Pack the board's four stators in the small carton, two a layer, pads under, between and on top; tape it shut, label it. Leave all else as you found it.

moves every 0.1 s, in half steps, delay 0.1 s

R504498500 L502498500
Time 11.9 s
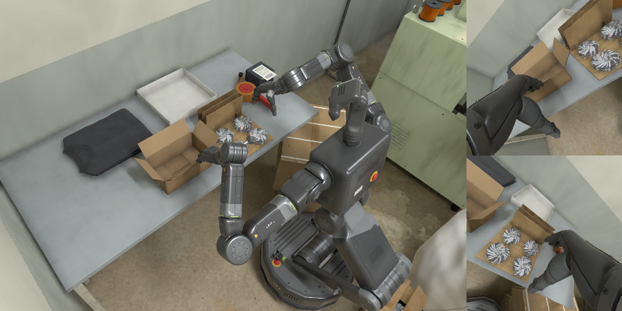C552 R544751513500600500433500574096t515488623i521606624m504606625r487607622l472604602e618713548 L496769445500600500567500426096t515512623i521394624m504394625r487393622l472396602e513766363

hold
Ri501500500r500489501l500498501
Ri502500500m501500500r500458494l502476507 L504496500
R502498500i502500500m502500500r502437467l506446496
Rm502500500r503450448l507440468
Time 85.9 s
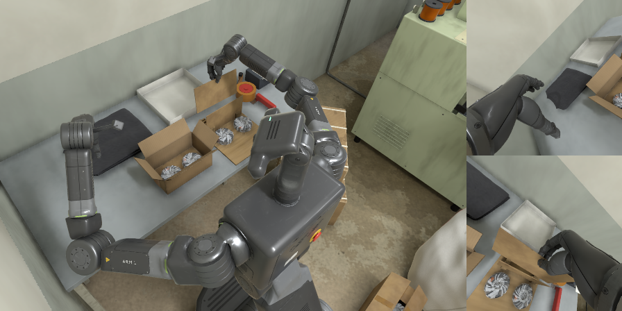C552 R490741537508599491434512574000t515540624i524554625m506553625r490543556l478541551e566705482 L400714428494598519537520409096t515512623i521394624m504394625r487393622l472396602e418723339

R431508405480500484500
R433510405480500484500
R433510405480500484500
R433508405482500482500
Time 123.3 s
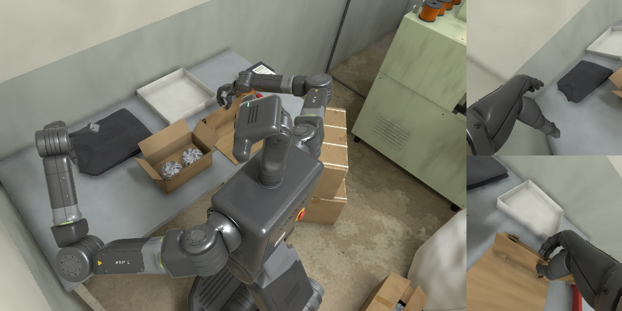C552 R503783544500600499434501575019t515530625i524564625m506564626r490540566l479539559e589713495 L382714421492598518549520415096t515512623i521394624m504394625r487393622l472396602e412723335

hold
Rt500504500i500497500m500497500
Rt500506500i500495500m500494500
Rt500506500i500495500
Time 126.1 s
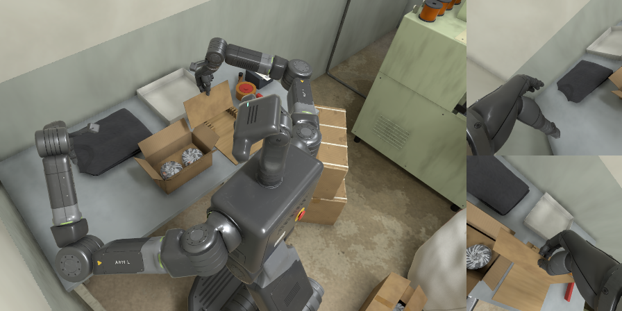C552 R480744518522594475437534570000t515541624i523554625m507553625r490543556l478542551e562702500 L382714421492598518549520415096t515512623i521394624m504394625r487393622l472396602e412723335

R421514415476500478500
R419512415476500478500
R421516417476500480500
R421518417476500480500
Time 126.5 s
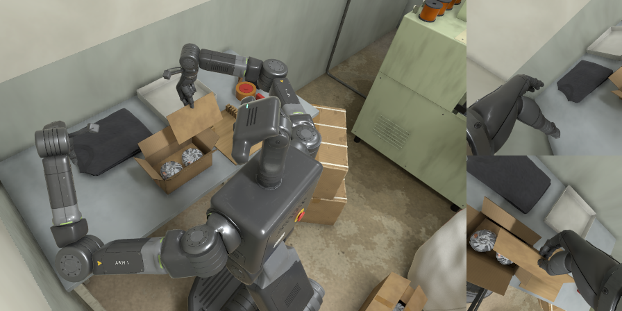C552 R464747500536584460444554563000t515541624i523554625m507553625r490543556l478542551e539702497 L382714420492598518549520415096t515512623i521394624m504394625r487393622l472396602e412724335

R423518417476502480500
R431514425478500480500
R446510440482500486500e412502453
R468506460488500492500e442500466
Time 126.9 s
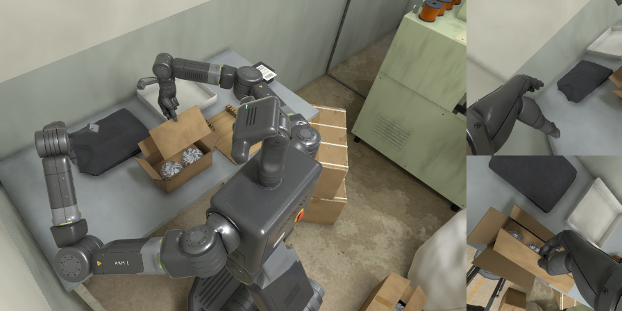C552 R451750485547571448452570553000t515541624i523554625m507553625r490543556l478542551e519704488 L382714420492598518549520415096t515512623i521394624m504394625r487393622l472396602e412724335

R486502482e474494484
Re490498496
hold
hold
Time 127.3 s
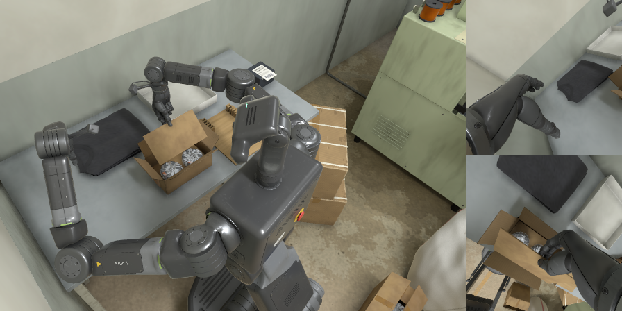C552 R449750483548570446453572552000t515541624i523554625m507553625r490543556l478542551e516703486 L382714420492598519549520415096t515512623i521394624m504394625r487393622l472396602e412723335

hold
hold
R504498500
R506500502
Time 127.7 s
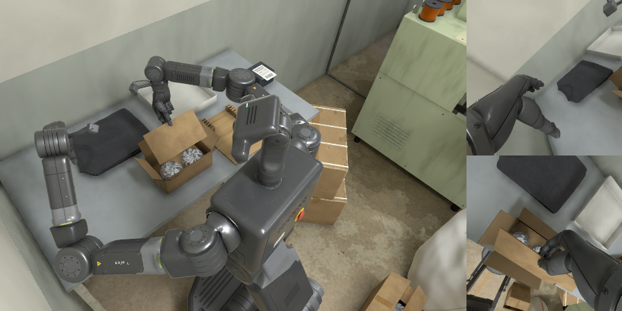C552 R449750483547570446453572552000t515541624i523554625m507553625r490543556l478542551e516703486 L382714420492598519549520415096t515512623i521394624m504394625r487393622l472396602e412723335

hold
hold
R504498498500500498500
hold
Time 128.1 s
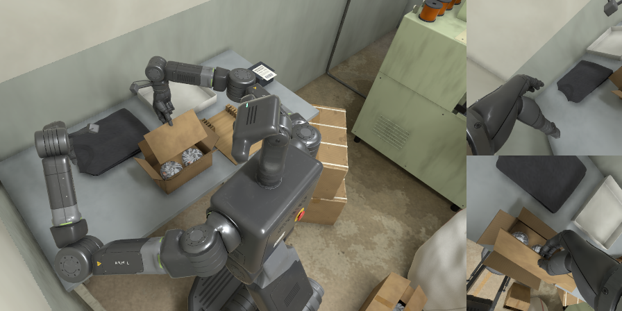C552 R449751483548570446454572552000t515541624i523554625m507553625r490543556l478542551e516703486 L382714420492598518549520415096t515512623i521394624m504394625r487393622l472396602e412723335

R502502498500500500500
R502522500498498504500
R506546500496496504500
R510570496496496504500
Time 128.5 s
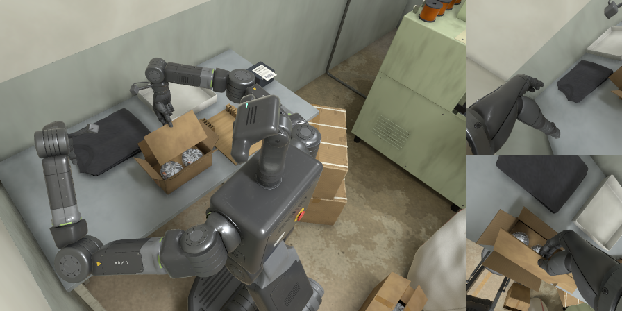C552 R449755483548569446452572550000t515541624i523554625m507553625r490543556l478542551e517706486 L382714420492598519549520415096t515512623i521394624m504394625r487393622l472396602e412723335

R510580492496496506500
R510576490
R512564492
R510550492
